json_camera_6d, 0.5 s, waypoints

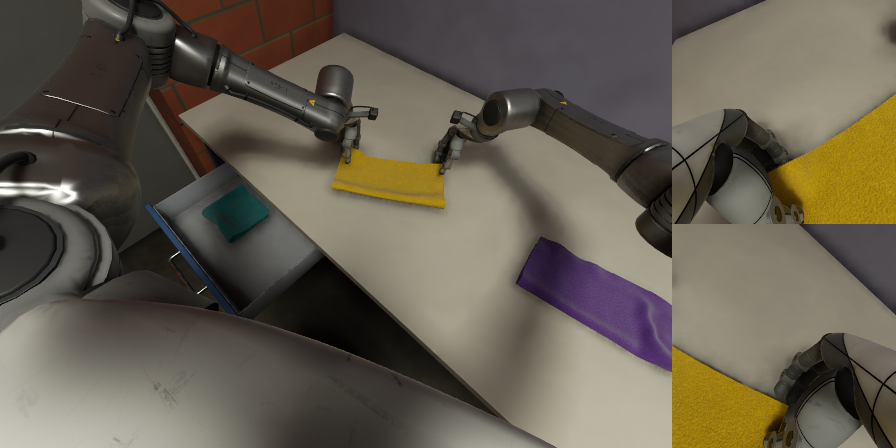R 292 -168 778, -24 67 70, 14 -69 71, 39, tips 14 23 134, 25 79 135, 6 79 135, -11 79 131. L 40 -198 799, 1 73 68, -25 66 -71, 34, tips 15 -26 134, 25 -76 135, 7 -76 135, -11 -76 131. Base. Head 22 58. Camera 1428, 0 -53 -85
{"right": {"position": [0.292, -0.168, 0.778], "rotation": [-0.960, -0.270, -0.073, 0.140, -0.690, 0.711], "gripper": 0.039, "thumb": [0.014, 0.023, 0.134], "index": [0.025, 0.079, 0.135], "middle": [0.006, 0.079, 0.135], "ring": [-0.011, 0.079, 0.131]}, "left": {"position": [0.040, -0.198, 0.799], "rotation": [0.969, 0.160, -0.187, -0.246, 0.661, -0.709], "gripper": 0.034, "thumb": [0.015, -0.026, 0.134], "index": [0.025, -0.076, 0.135], "middle": [0.007, -0.076, 0.135], "ring": [-0.011, -0.076, 0.131]}, "base": [0.000, 0.000, 0.000], "head": [0.384, 1.011]}

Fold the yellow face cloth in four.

{"right": {"position": [0.292, -0.171, 0.778], "rotation": [-0.960, -0.270, -0.073, 0.140, -0.690, 0.711], "gripper": 0.043, "thumb": [0.013, 0.021, 0.134], "index": [0.025, 0.081, 0.135], "middle": [0.006, 0.081, 0.135], "ring": [-0.011, 0.082, 0.131]}, "left": {"position": [0.041, -0.204, 0.801], "rotation": [0.969, 0.162, -0.185, -0.246, 0.663, -0.707], "gripper": 0.044, "thumb": [0.014, -0.021, 0.134], "index": [0.025, -0.080, 0.135], "middle": [0.007, -0.081, 0.135], "ring": [-0.011, -0.082, 0.132]}, "base": [0.000, 0.000, 0.001], "head": [0.383, 1.011]}
